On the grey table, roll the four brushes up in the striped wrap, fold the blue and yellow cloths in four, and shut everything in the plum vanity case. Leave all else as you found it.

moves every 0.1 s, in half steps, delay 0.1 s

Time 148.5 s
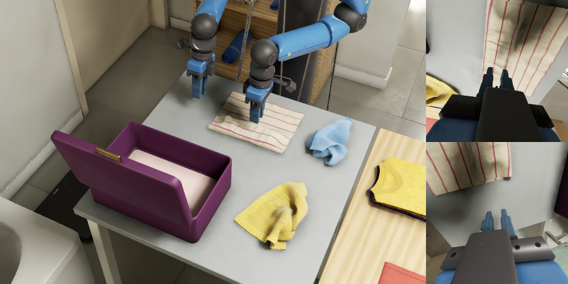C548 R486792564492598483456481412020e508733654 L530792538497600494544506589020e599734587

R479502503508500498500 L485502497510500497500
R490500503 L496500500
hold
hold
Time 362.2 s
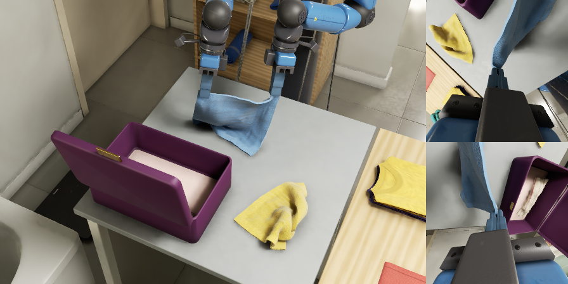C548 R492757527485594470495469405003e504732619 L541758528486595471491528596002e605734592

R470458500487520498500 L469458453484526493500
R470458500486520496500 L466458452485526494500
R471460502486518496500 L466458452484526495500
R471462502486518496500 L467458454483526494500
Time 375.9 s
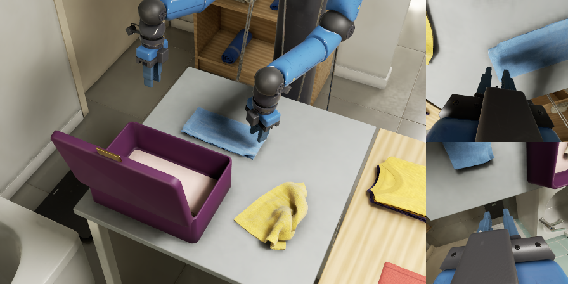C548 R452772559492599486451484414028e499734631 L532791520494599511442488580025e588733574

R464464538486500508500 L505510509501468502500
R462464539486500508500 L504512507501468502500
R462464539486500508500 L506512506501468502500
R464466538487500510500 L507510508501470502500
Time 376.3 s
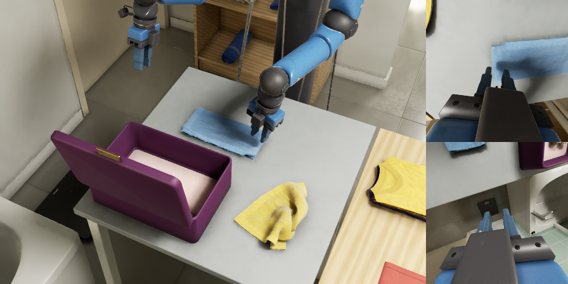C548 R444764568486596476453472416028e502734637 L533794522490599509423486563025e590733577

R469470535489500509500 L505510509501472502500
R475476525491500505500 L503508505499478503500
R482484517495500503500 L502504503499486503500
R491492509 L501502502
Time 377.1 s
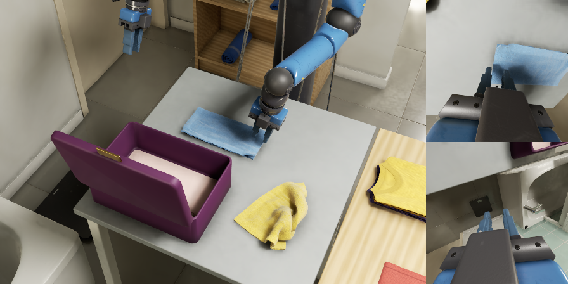C548 R437758575482593468455463419028e505734640 L534796523486599507412484545025e593734580

hold
hold
R500500500 L499504498
L499512498
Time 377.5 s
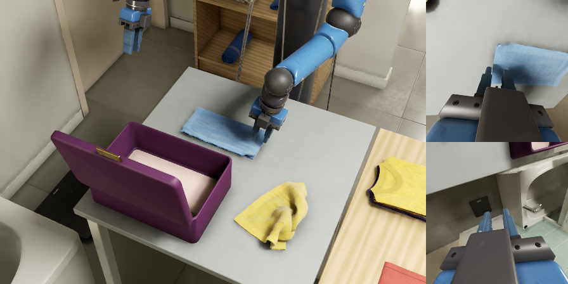C548 R437757575481592467455462419028e505734640 L534796523486599507412484546025e593734580

L496520497
L495524496
L495526496
L498526497500498500500
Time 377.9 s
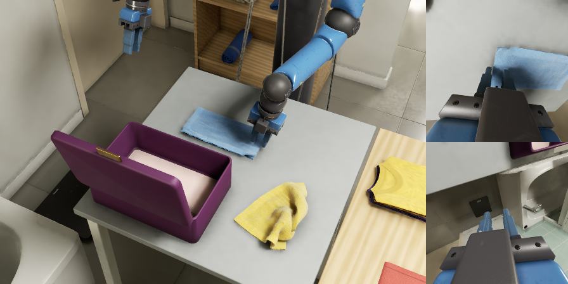C548 R437757575481592467455462419028e505734640 L533801523486599507412484546025e592734579

L498524497
L497520495
L496514497
L497508499
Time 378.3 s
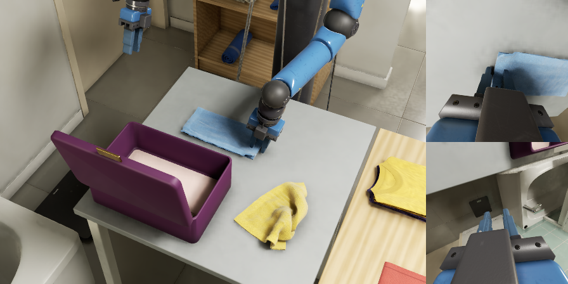C548 R437757575481592467455462419028e505734640 L532806522486599507412484545025e591733578

L500504500
hold
hold
L498502501500500500493
L497502502
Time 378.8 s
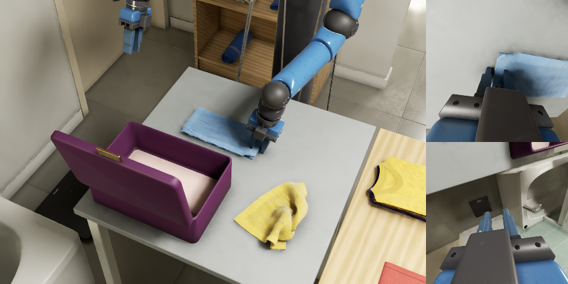C548 R437757575481592467455462419028e505734640 L532806522486599507412484545025e591733577

L497502502
L496502505
L496502505
L497502504502500499493
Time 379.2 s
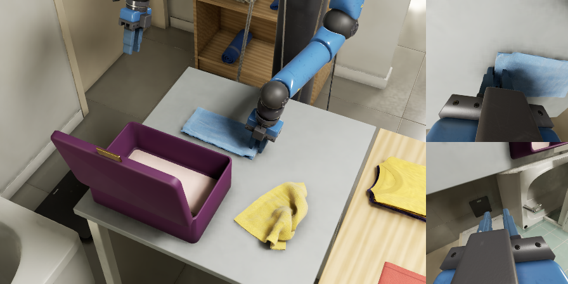C548 R437757575481592467455462419028e505734640 L531806522486599507412484545018e591733577

L497502504
L497504504500500500496
L497504504
L499504503499500498497
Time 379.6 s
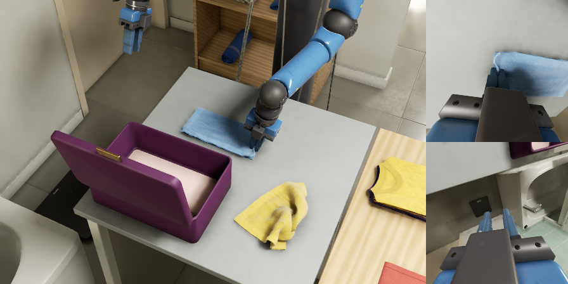C548 R437757575481592467455462419028e505734640 L530806522486599507412484545005e590733577

hold
hold
hold
L501500502
L499496503502500499504
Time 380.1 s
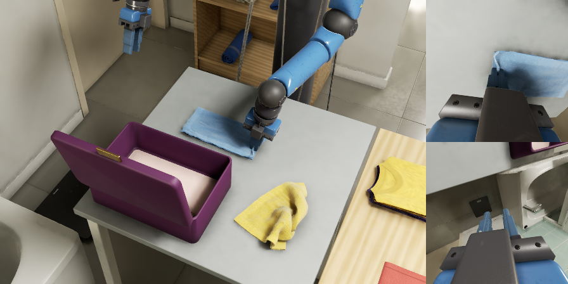C548 R437757575481592467455462419028e505734640 L530806522486599507412485545003e590733577

L497488504
L497480502
L497476502499500498500
L497474502
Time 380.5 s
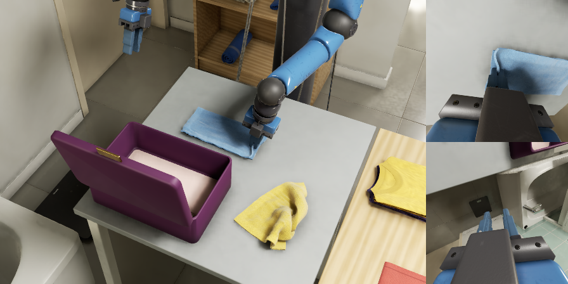C548 R437757575481592467455462419028e505734640 L529803523486599507412485545003e590733577

L497472502
L497474502
L497480502
L497486502499500498500
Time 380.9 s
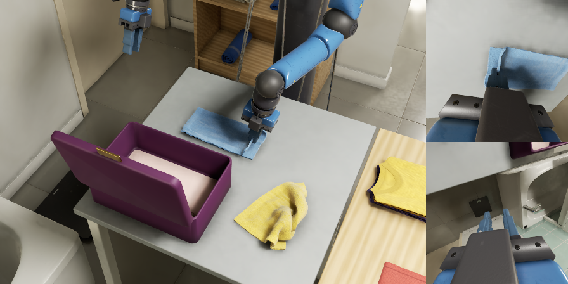C548 R437757575481592467455462419028e505734640 L529798523487599507412485545003e590733578

L498492501
hold
hold
hold
L502506499
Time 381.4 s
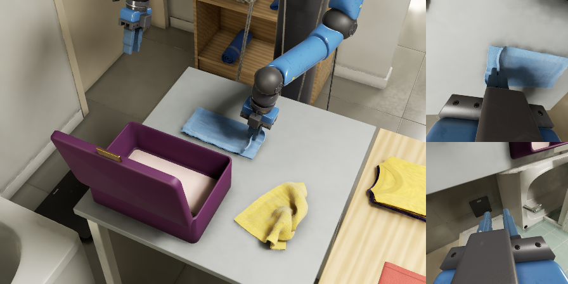C548 R437757575481592467455462419028e505734640 L528796524488599506412486545003e590733578

L504512500
L508518498499500498500
L510522497498500497500
L508522498498500497500
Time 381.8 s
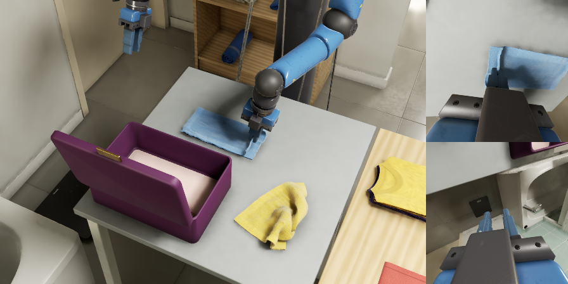C548 R437757575481592467455462419028e505734640 L529798523488599506412487545003e590733578

L508522498498500497500
L506516499
L504510500
hold
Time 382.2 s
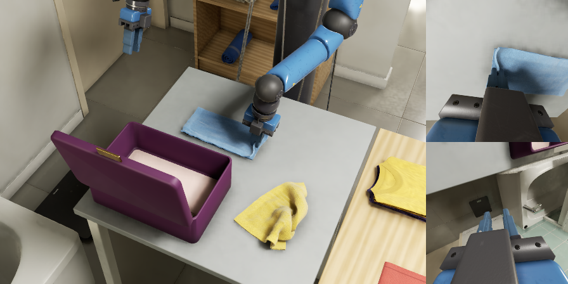C548 R437757575481592467455462419028e505734640 L531803523491599505411489545003e590733578

hold
hold
L500500500500500500536
hold
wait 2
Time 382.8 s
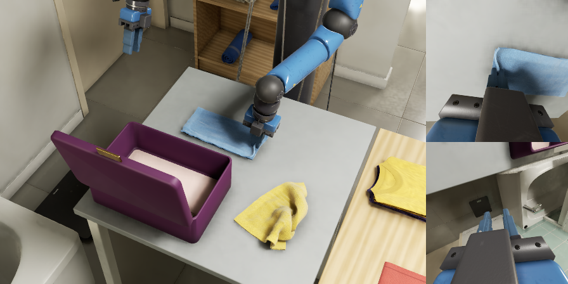C548 R437757575481592467455462419028e505734640 L531804523490599505411489545007e590733578

hold
hold
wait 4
L501502502
L501506502
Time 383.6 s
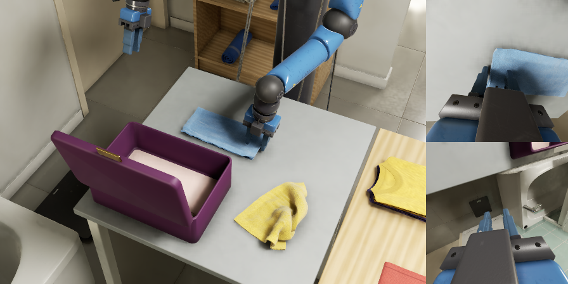C548 R437757575481592467455462419028e505734640 L531804523491599505411489545039e590733578

L500512504
L500512504
L500510504
L499508503
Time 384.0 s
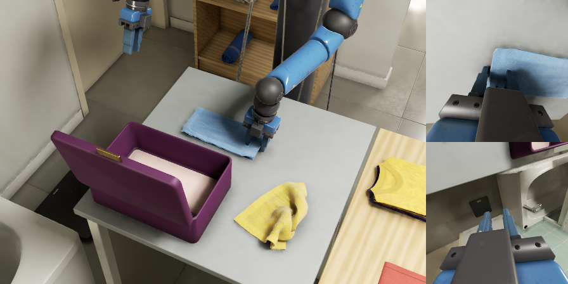C548 R437757575481592467455462419028e505734640 L531806523491599505411489545039e590733578

hold
L501502502
hold
hold
L501502502499500498493
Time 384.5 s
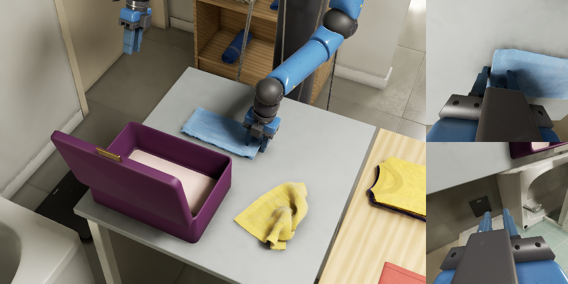C548 R437757575481592467455462419028e505734640 L531806524490599505411489545039e590733578

hold
L501502502500500500500
hold
L503502501500500500493
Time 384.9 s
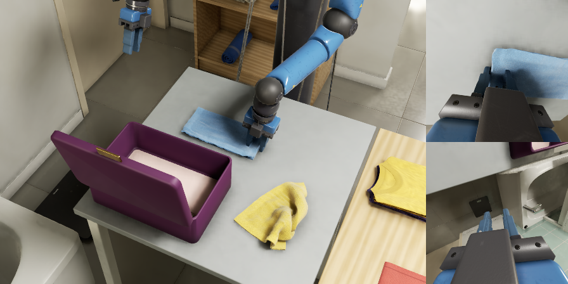C548 R437757575481592467455462419028e505734640 L531806524490599505411489545032e591733578

hold
L500504500501500497493
hold
L503504501500500500493
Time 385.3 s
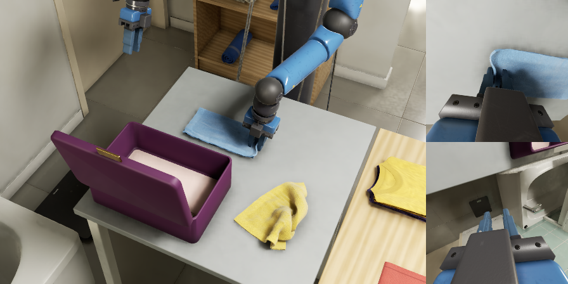C548 R437757575481592467455462419028e505734640 L531806524491599505411490545019e590733578

hold
L503504501500500500495
hold
L503504501501500497497
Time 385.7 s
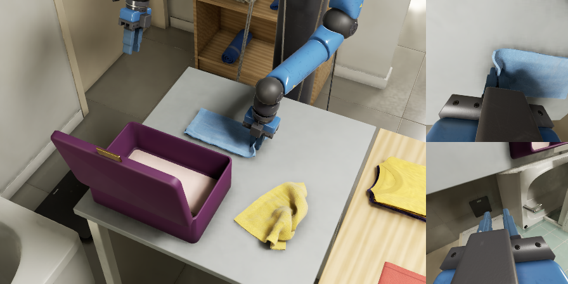C548 R437757575481592467455462419028e505734640 L531806524490599505412489545007e591733578

hold
hold
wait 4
L502504499500500500500
hold
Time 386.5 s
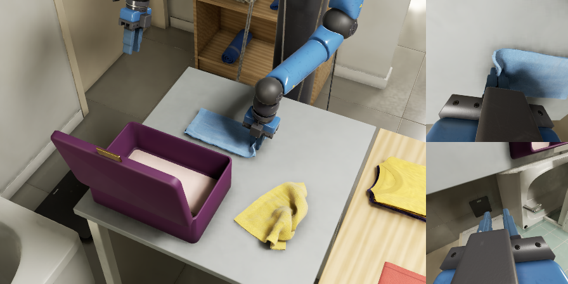C548 R437757575481592467455462419028e505734640 L531806524491599505411489545006e590733578

hold
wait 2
L501498502
L498488501499500498500
L497474502
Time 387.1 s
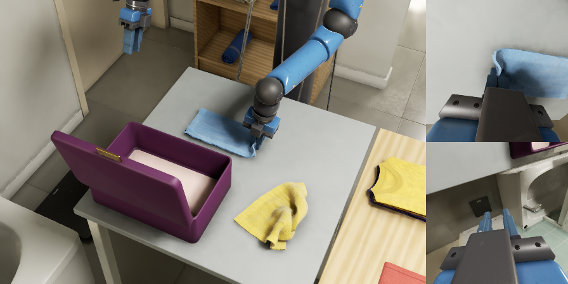C548 R437757575481592467455462419028e505734640 L531806524490599505411489545006e591733578

L492462502499500498500
L489456504
L487454505499500498500
L484456509
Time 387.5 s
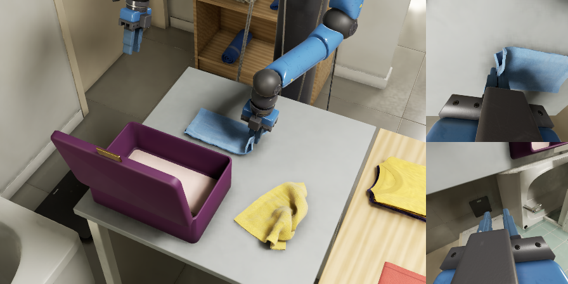C548 R437757575481592467455462419028e505734640 L529798524491600504411490545006e590733578

L480458509498500497500
L476464511
L471466514498500497500
L468470516499500494500
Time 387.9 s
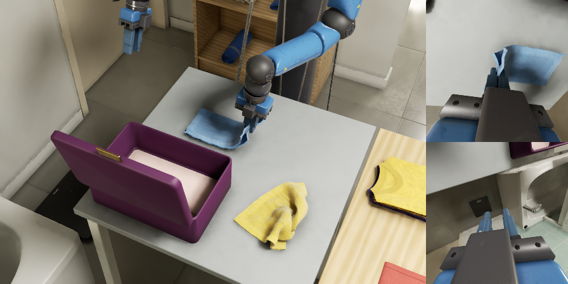C548 R437757575481592467455462419028e505734640 L525789527493600503411493545006e589733578

L466474517499500494500
L465482520497500495500
L461486520496500493500
L461490520496500493500
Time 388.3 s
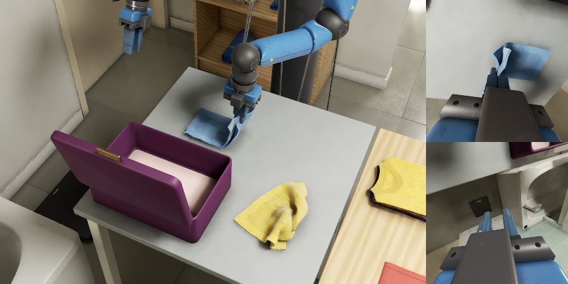C548 R437757575481592467455462419028e505734640 L517784530498600501411497545006e584732576

L459494521496502493500
L461498520496502493500
L461498520497500490500
L459500521497500490500
